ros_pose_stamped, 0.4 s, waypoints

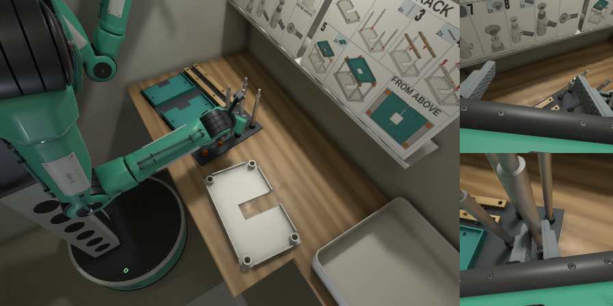R 534 -137 922, 72 35 -59, 44 -90 1, 14. L 556 155 1233, 75 -45 -48, -54 -84 -6, 110. Base. Camera 137 -609 1610, 34 44 -83, 84 -54 6
right_pose: {position: {x: 0.5338, y: -0.1368, z: 0.9218}, orientation: {x: -0.869, y: -0.203, z: -0.440, w: 0.099}}
right_gripper: {position: 0.0145}
left_pose: {position: {x: 0.5562, y: 0.1549, z: 1.2330}, orientation: {x: 0.820, y: -0.259, z: 0.496, w: 0.120}}
left_gripper: {position: 0.1100}
base: {forward: 0.0000, left: 0.0000, turn_left: 0.000}

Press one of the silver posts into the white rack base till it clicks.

right_pose: {position: {x: 0.5010, y: -0.2807, z: 0.9222}, orientation: {x: -0.891, y: -0.052, z: -0.451, w: 0.021}}
right_gripper: {position: 0.0000}
left_pose: {position: {x: 0.5559, y: 0.1546, z: 1.2332}, orientation: {x: 0.820, y: -0.259, z: 0.496, w: 0.120}}
